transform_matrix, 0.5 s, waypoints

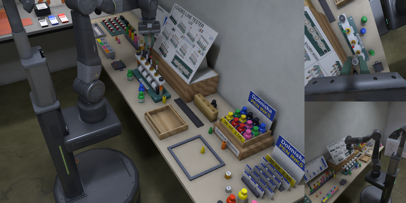R 440 92 284, 0 -1 -100, -95 32 0, 21. Base. Camera -170 -1174 1088, 33 68 -65, 89 -45 -1
matrix: -0.325 -0.946 -0.001 0.440 -0.946 0.325 -0.008 0.092 0.008 -0.002 -1.000 0.284; gripper: 0.021
base: 0.000 0.000 0.000

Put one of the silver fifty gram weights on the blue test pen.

matrix: -0.340 -0.941 0.002 0.442 -0.941 0.340 -0.004 0.131 0.003 -0.003 -1.000 0.282; gripper: 0.014
